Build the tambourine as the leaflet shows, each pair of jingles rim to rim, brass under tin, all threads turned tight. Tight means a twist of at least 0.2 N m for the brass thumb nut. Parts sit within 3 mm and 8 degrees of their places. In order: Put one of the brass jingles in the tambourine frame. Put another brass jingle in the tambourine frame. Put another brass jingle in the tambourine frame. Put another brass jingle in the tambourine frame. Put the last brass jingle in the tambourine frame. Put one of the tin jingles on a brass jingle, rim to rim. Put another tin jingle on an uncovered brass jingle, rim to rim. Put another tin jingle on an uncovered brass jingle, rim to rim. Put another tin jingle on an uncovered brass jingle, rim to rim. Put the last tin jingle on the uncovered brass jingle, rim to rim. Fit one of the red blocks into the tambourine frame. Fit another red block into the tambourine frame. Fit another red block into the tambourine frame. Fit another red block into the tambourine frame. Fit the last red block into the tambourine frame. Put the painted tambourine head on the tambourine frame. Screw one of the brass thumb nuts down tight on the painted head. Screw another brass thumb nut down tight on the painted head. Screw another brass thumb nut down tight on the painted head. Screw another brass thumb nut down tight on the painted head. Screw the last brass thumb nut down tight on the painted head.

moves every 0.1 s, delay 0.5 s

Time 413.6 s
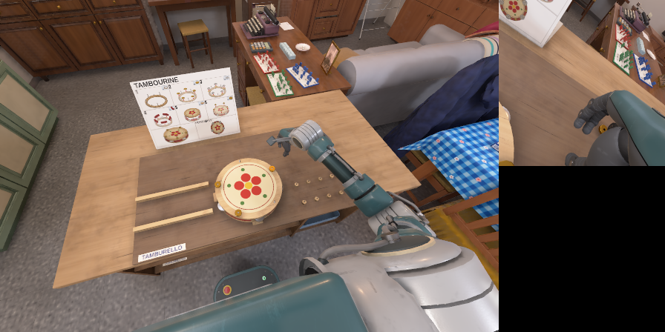C558 R537654372501600500477501597033t516523624i524571625m506571625r490540566l479539559e587610279

R507524508501490500500
R500516499501495500500
hold
hold
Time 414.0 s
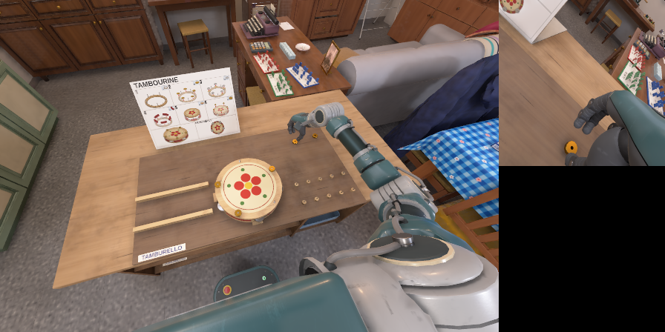C558 R550656390501600500454501589033t516523624i524571625m506571625r490540566l479539559e586604289

hold
hold
hold
R500499497
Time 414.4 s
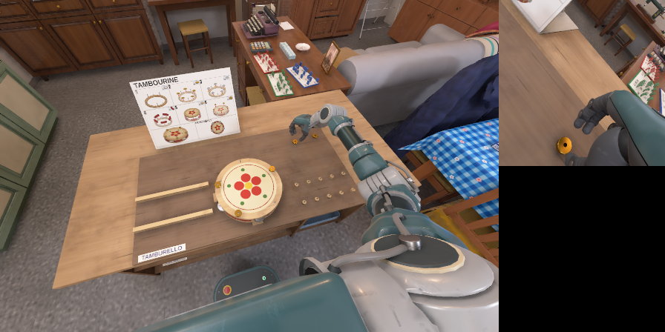C558 R553664394501600500443500582033t516523624i524571625m506571625r490540566l479539559e580603295

hold
R500499498
hold
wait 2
R498505499
